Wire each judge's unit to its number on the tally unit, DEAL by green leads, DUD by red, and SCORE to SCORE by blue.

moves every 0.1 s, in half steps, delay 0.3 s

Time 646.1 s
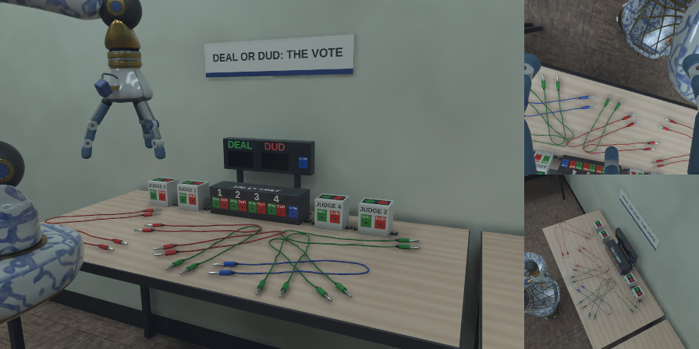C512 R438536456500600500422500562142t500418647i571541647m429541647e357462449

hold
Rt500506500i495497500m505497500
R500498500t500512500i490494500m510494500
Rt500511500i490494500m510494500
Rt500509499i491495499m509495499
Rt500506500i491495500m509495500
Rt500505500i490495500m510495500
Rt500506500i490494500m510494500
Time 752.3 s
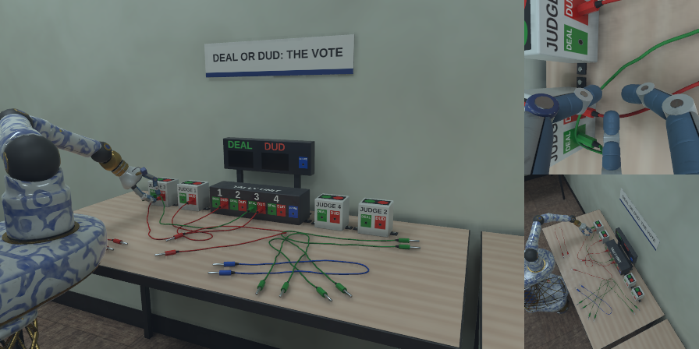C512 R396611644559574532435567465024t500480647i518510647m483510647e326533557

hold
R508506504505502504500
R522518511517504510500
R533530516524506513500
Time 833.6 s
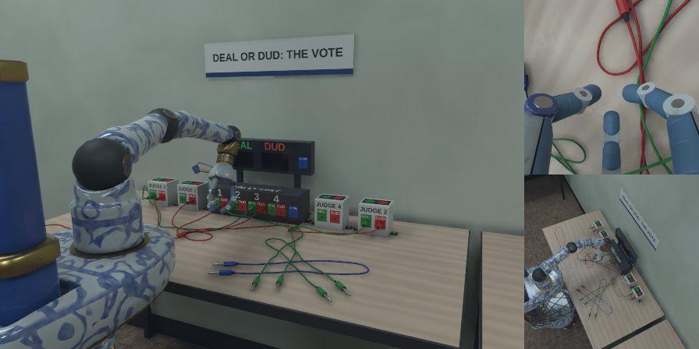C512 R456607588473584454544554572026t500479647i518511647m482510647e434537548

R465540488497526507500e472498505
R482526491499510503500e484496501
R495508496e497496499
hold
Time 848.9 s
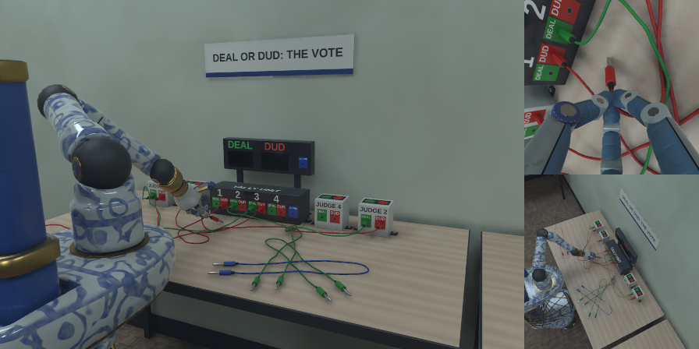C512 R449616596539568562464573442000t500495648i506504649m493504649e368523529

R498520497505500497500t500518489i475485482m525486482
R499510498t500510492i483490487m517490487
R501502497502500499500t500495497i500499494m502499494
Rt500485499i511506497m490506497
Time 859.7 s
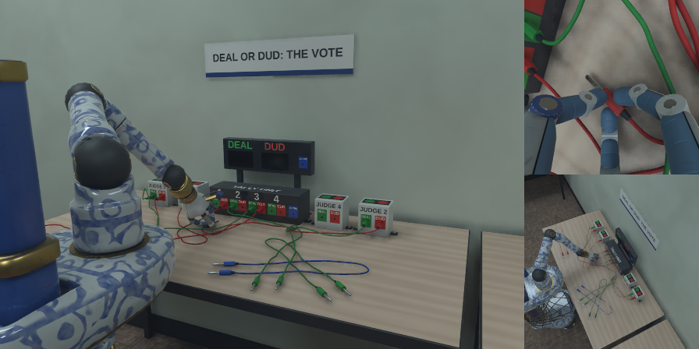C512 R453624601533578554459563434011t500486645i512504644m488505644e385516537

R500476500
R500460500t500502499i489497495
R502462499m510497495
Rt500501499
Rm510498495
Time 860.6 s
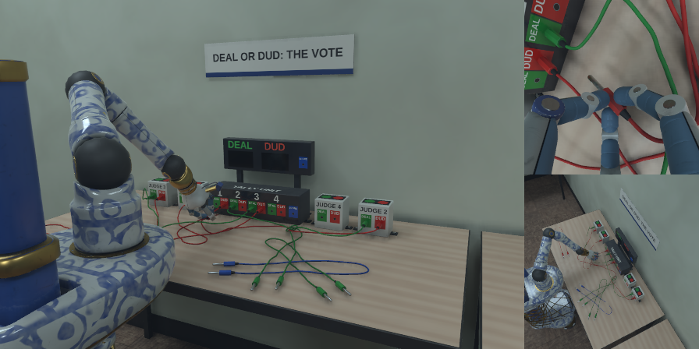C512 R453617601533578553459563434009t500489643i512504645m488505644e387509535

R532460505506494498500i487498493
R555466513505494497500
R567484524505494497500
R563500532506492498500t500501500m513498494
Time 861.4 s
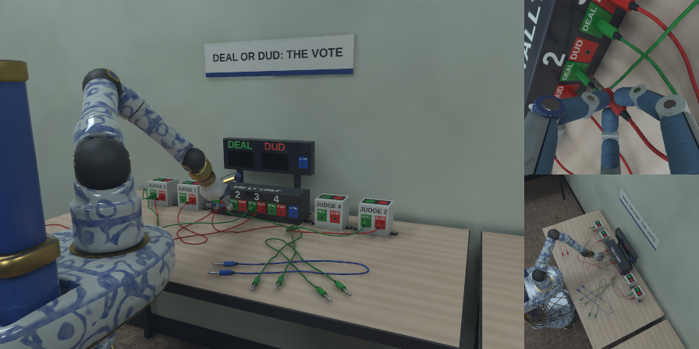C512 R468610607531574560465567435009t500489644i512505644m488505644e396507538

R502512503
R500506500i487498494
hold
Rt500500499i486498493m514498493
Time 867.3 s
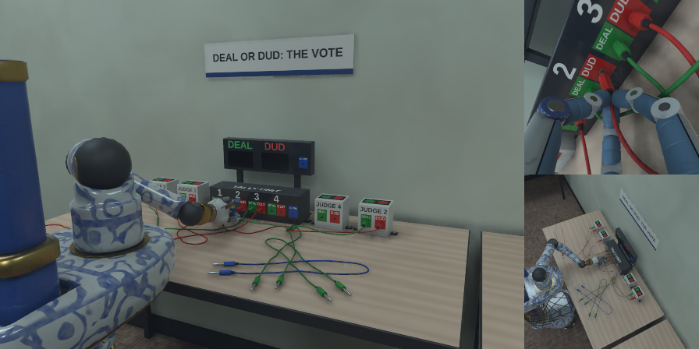C512 R473617610543526586488596477002t500490646i508504646m493504645e379557540

R504498509t500519489i477487483
R511498519t500518490i478488484m521489485
R511496524t500513492i483490488m516491489
R512496528t500509496i488493493m511494494
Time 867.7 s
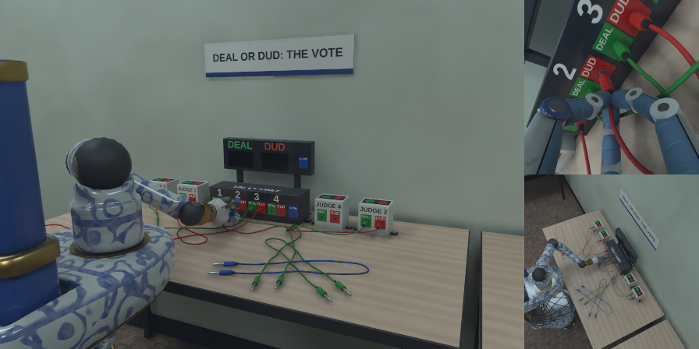C512 R473617611543526586488596477000t500492645i507504645m494503644e380557540

R514498531t500504498i493496496m506497497
R517500532t500503499i495497498m503498499
R510498522502498499500
hold
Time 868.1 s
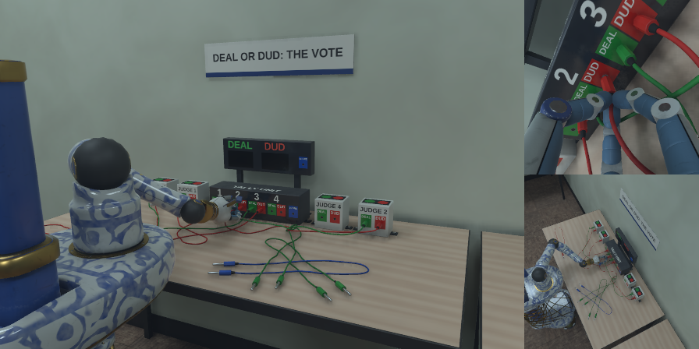C512 R475617614543527586488596476000t500492645i508505645m494504644e382557541

hold
hold
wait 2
R502500511
R497500502
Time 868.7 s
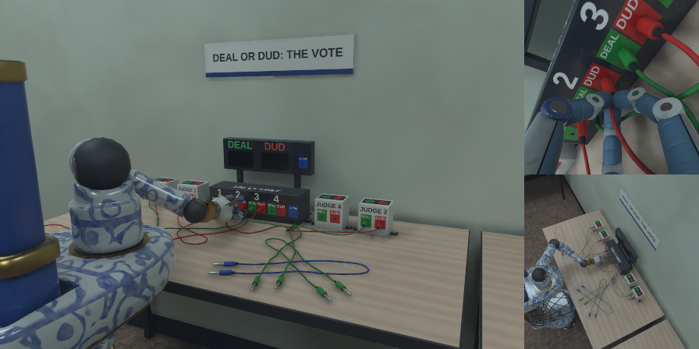C512 R475617614543526587489596476001t500493645i508506645m494505644e382557541

R497500499t500499499i498498499m500499500
R497500499t500492501i505503501m493503502
R496500498t500488501i509505502m489506503
R495496493t500489501i510506502m488507503
R491478480i510506501m488506502
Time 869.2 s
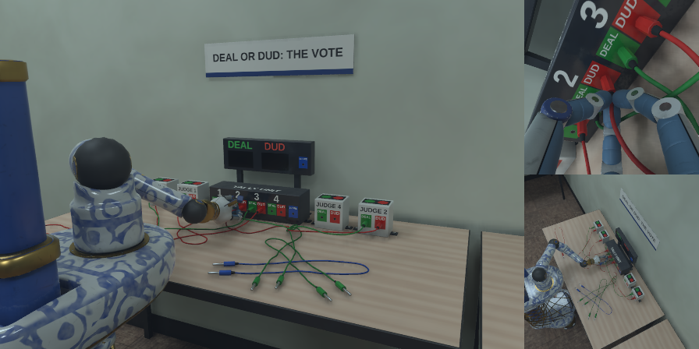C512 R475617613543526587489597476002t500491646i508505645m494504644e381557541

R485456464498504501500i508505501m489505502
R484444448495522503500i505503501
R487446436490542507500i499500500m499500500
R501464427485554513500m503499500
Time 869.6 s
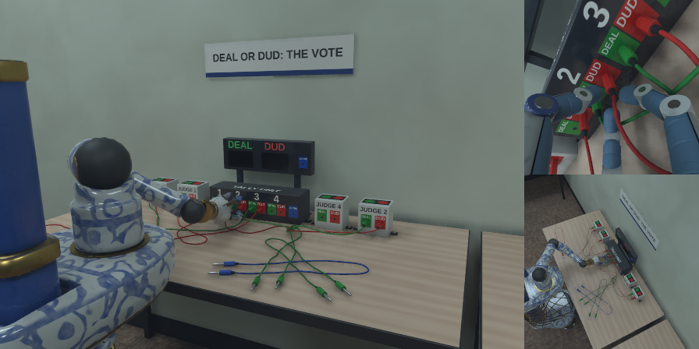C512 R473614610543526586489597476025t500479647i518510646m483510646e377553539

R513484423481560518500
R520494423478564525500i498499500
R521496428477566530500i499499500
R521496432481566535500
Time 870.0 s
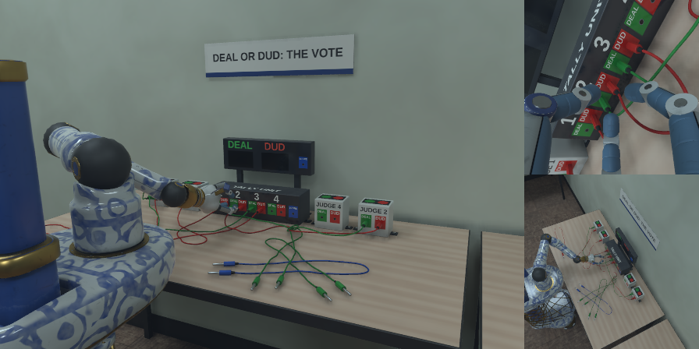C512 R472605595564537567474593474029t500479647i519512647m480511647e367535532

R522498434484566537500
R522498434488568540500e563440517
R523498435494568541500e570452520
R525498434501570536500
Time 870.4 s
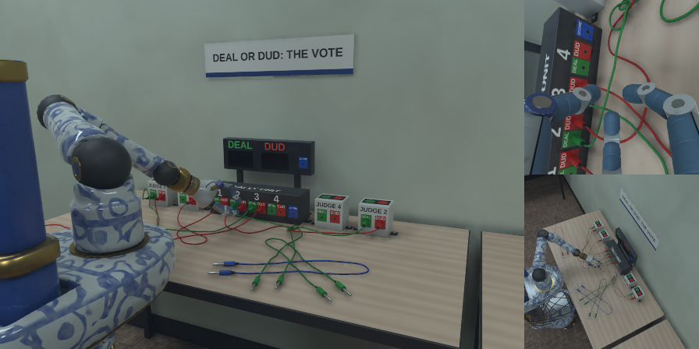C512 R477605579575560527443580481026t500479647i518511647m482511647e373518531

R527498433503572529500
R526498431506572523500
R524500430506574515500
R523500428502574506500e544528528
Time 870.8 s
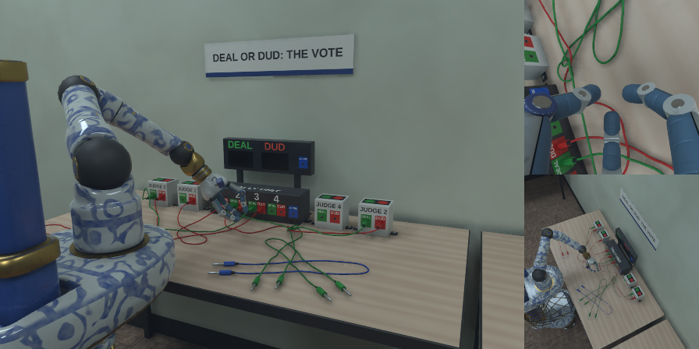C512 R481605564560579490422561514026t500479647i518511647m482511647e387510536

R526500429497574499500e538542530
R524502430492572496500e543548531
R525502427489572495500e550552531
R527502426488570494500
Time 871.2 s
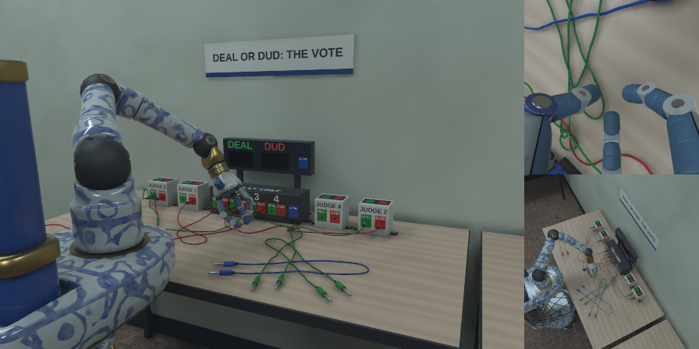C512 R486605548540584465437554556026t500479647i518511647m482511647e397514541

R527504423487568495500
R529502419489568498500
R530504416493566500500e594532510
R527510416497562499500e592524502
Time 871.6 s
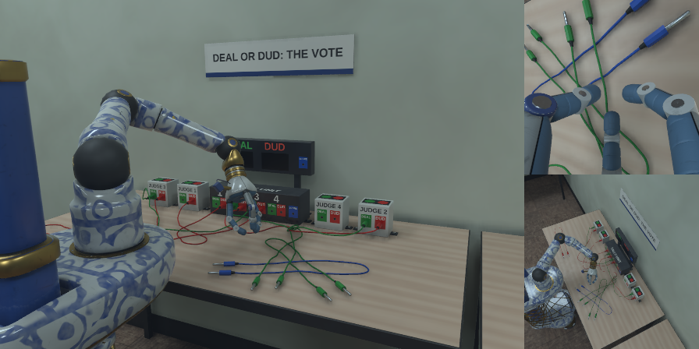C512 R491606531519579442476561576026t500479647i518511647m482511647e410524547

R521518418502556499500e589514495
R510532433503538501500e560516495
R498540455503518501500e530518498
R494528477
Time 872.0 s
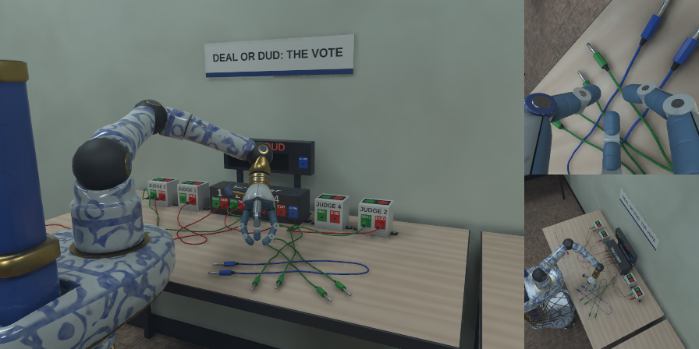C512 R496607513489577437514564575026t500479647i518511647m482511647e430529548

hold
hold
hold
hold
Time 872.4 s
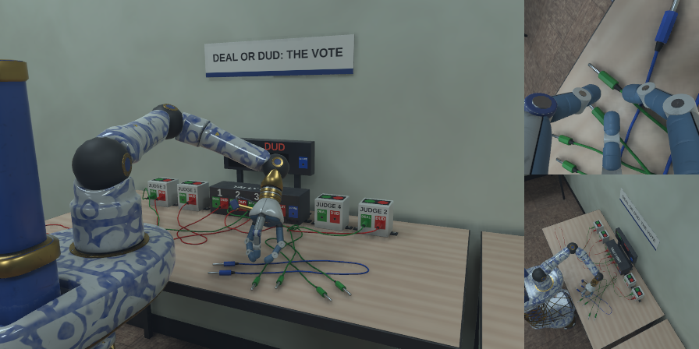C512 R496614505481578440524563574026t500479647i518511647m482511647e434532548

R496514483500496500500
R492530467500492500500
R492534464500490500500
R493532468500492500500
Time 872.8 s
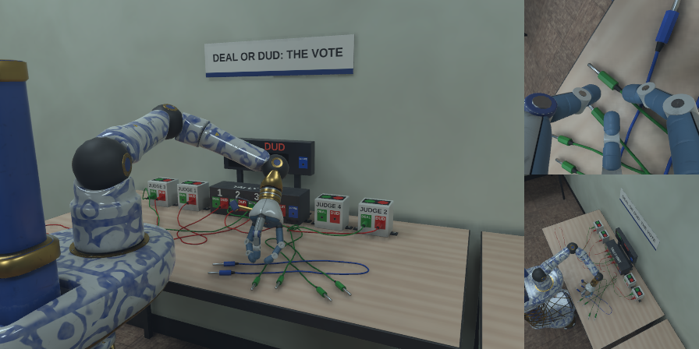C512 R496615503482578440523563574026t500479647i518511647m482511647e434532548

R494526477
R498520487
R500512493
R499510496t500503500i498500500m502500500
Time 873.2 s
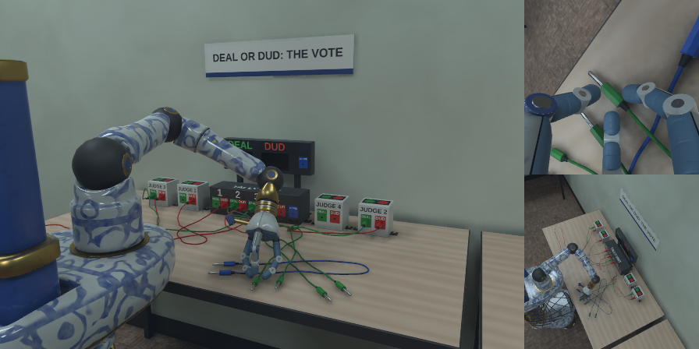C512 R494622497484578439519563575026t500479647i518511647m482511647e434534548

Rt500503499i497500499m503500499
R499508498t500506498i493499498m507498498
Rt500508496i490497496m510497496
R499506498t500508497i490497496m510497496
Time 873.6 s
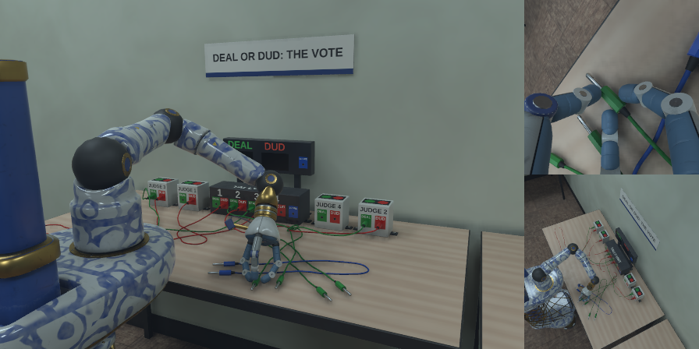C512 R494623496485578439519563575020t500481646i516506645m484506645e435535548

hold
hold
R500502500m509498496
R499494498e496500501
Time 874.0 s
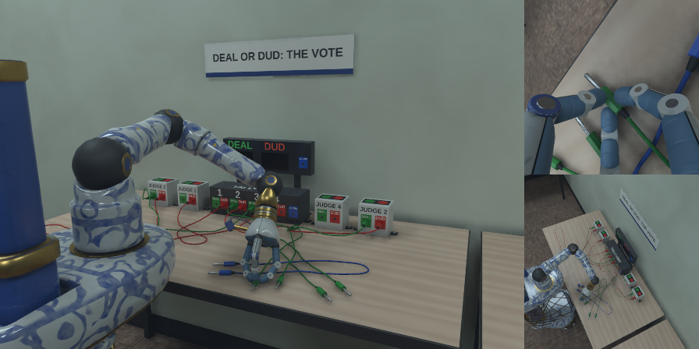C512 R494624496485578439519563575012t500485644i513504644m488504644e435535548

R499482498i491498497e493492500
R500466500t500502499i490498496e490482500
R500458500m510498496
R500470500
hold
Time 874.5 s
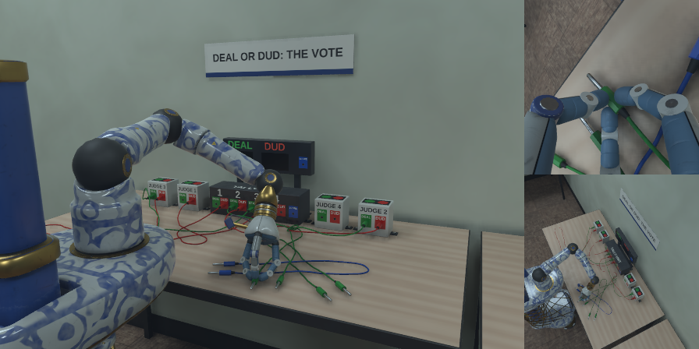C512 R494620496485578439519563575010t500488644i513505644m488504644e433534548

hold
Ri490498495
R500496500i489497495m511498495
R502474503500494500500i488497494m512498494
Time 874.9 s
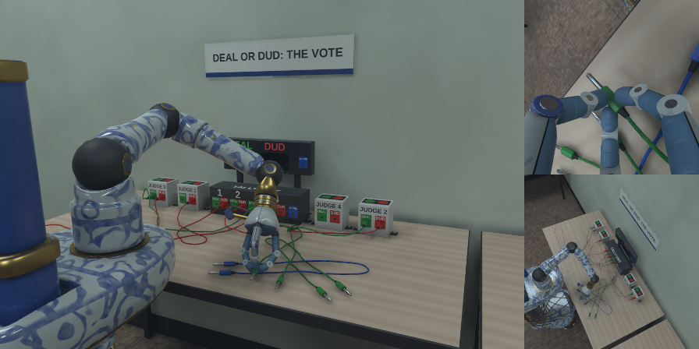C512 R494616496485578439519563575010t500488644i513505644m488504644e433531548

R504454509502486499500
R514454531504466499500e459462497
R526466552507446500500e447466497
R534482564508434502500e448466495
R534492564508428502500e457464491
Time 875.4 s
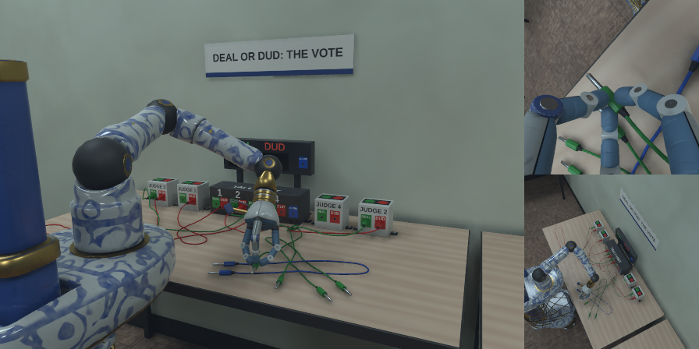C512 R495610497490579439513562577010t500488644i513505644m488504644e428525547

R534496564508424502500i487498494e464458486
R533498562508422502500m512499494e473452482
R533498558506422501500e484450480
R531500556500424500500m513499494
